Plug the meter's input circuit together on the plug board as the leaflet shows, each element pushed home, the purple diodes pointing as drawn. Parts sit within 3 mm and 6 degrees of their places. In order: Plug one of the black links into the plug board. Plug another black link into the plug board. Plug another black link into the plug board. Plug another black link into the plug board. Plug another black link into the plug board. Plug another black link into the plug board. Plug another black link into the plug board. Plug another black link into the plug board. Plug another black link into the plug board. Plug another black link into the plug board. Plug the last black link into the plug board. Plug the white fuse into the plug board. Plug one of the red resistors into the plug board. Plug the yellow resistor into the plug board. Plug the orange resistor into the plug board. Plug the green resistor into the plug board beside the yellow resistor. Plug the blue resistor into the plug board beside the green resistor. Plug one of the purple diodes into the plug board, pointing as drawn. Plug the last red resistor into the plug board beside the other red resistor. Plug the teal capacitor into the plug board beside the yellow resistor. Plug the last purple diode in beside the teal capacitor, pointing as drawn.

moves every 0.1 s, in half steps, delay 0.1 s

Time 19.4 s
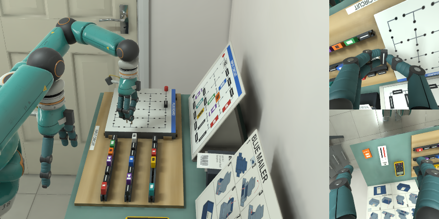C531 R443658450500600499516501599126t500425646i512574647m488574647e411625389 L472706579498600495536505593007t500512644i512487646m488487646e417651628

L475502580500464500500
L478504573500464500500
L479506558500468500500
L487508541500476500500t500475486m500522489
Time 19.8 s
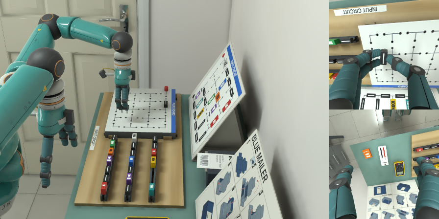C531 R443658450500600499516501599126t500425646i512574647m488574647e411625389 L466707597500600494507506600007t500512644i512487646m488487646e398648632

L493506522500486500500
hold
hold
hold
hold
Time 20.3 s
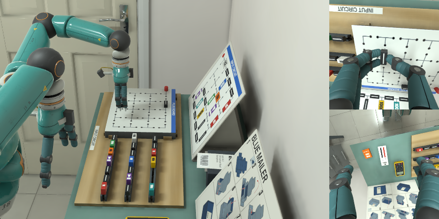C531 R443658450500600499516501599126t500425646i512574647m488574647e411625389 L465708600500600494501506600007t500512644i512487646m488487646e396648632

L500518500497500499500
L500534500494500499500e497508502
L500534500
L500526500
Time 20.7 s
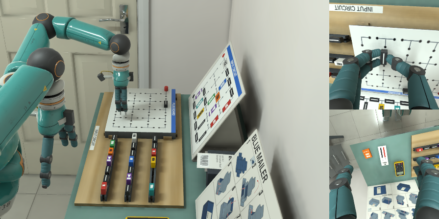C531 R443658450500600499516501599126t500425646i512574647m488574647e411625389 L465712600500600492501508600007t500512644i512487646m488487646e396648633

L500526500
L500528500
L500530500
L500534500
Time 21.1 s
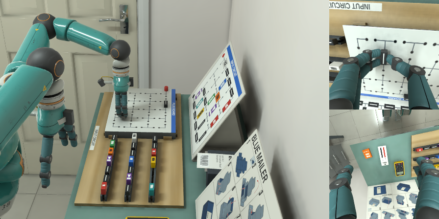C531 R443658450500600499516501599126t500425646i512574647m488574647e411625389 L465718600501600492501508600007t500512644i512487646m488487646e396649633

L500530500
L500528500t500473484
L500512500t500473484i500524489m500524489
L500500500t500472483i500525488m500525488
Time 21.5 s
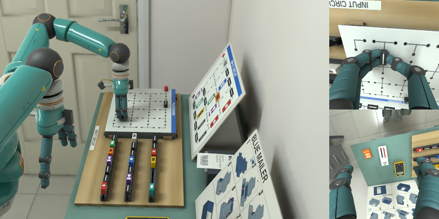C531 R443658450500600499516501599126t500425646i512574647m488574647e411625389 L465720600501600492501508600007t500511643i512487646m488487646e396648633

L500498500t500471482
L500498500
hold
hold
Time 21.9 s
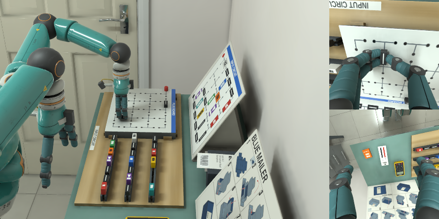C531 R443658450500600499516501599126t500425646i512574647m488574647e411625389 L465720600501600492501508600007t500511643i512487646m488487646e396648633

L500500500t500478488i500519492m500519492
Lt500492497i500507498m500507498
L500498500t500501500i500499500m500499500
L500494500t500502500i500498500m500498500
L500474500t500503500i500497500m500497500
L501454497500502500500t500503499i500496499m500496499
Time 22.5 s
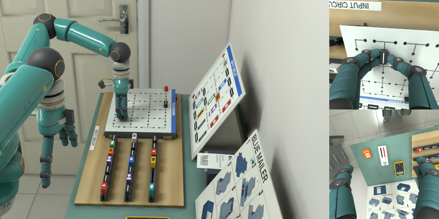C531 R443658450500600499516501599126t500425646i512574647m488574647e411625389 L465717600501600492501508600013t500514644i512484646m488484646e396648633

L501462487500510500500t500513501i500488500m500488500
L504482473502520499500t500515501i500486500m500486500
L506494452503530501500t500513502
L506498435503534501500
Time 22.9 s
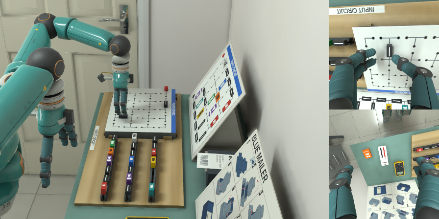C531 R443658450500600499516501599126t500425646i512574647m488574647e411625389 L465711596500600492512507599036t500527645i512473646m488473646e397648633

L507500422503536501500
L511500417502536499500t500502500
L511500417500536500500
L510500416500536500500
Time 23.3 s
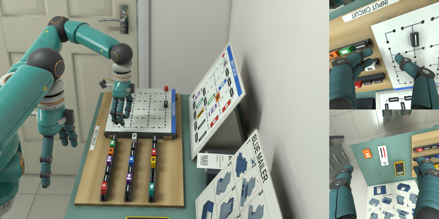C531 R443658450500600499516501599126t500425646i512574647m488574647e411625389 L468711576498600494542506591045t500532646i512469646m488469646e413651630

L509500414502536499500e575506471
L509500414502536499500
L511500417502534499500
L511502417500534500500
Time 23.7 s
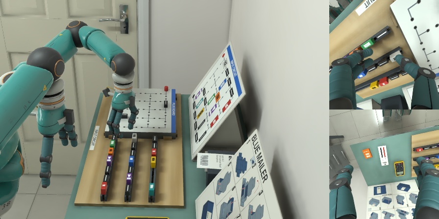C531 R443658450500600499516501599126t500425646i512574647m488574647e411625389 L470711557497600497565504576046t500532646i512469646m488469646e430653622

L510500416500536500500
L508500417502536499500e568506444
L510500416501536497500e561500441
L510500416501536497500
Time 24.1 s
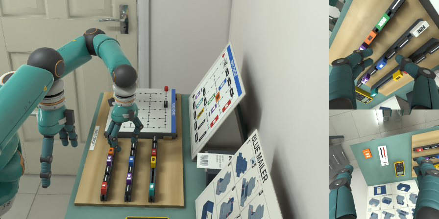C531 R443658450500600499516501599126t500425646i512574647m488574647e411625389 L472711541497600498581503558046t500532646i512469646m488469646e442654613

L510500416501534497500
L510500416501534497500
L508500417501536497500
L508500417499536498500
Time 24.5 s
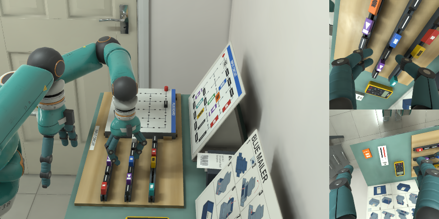C531 R443658450500600499516501599126t500425646i512574647m488574647e411625389 L474711520499600500595501531046t500532646i512469646m488469646e457656593

L510504418499536498500
L508510427501534497500
L507518442501530497500
L506522459499524498500e511504463
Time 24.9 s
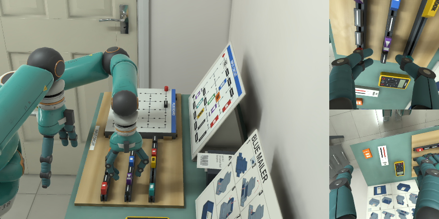C531 R443658450500600499516501599126t500425646i512574647m488574647e411625389 L476713504500600500600500505046t500532646i512469646m488469646e464658578

L503516479500514500500e505500482
Le502504496
hold
L500498500499500498500
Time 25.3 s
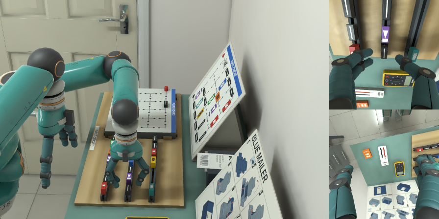C531 R443658450500600499516501599126t500425646i512574647m488574647e411626389 L477716502500600500600500499046t500532646i512469646m488469646e465659575

L500498500
L500504500t500495500i500504501m500504501
L500516500t500488500i500511501m500511501
L500528500t500488500i500512500m500512500
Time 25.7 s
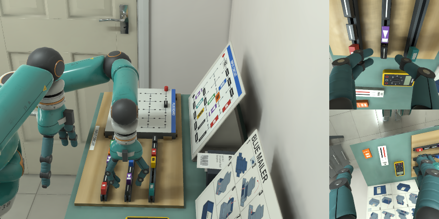C531 R443658450500600499516501599126t500425646i512574647m488574647e411625389 L477716501500600500600500499042t500530646i512471647m488471647e465659575

L500526500t500487500i500513500m500513500
L500518500t500493500i500506500m500506500
Lt500490497i500508498m500508498
Lt500496500i500504500m500504500
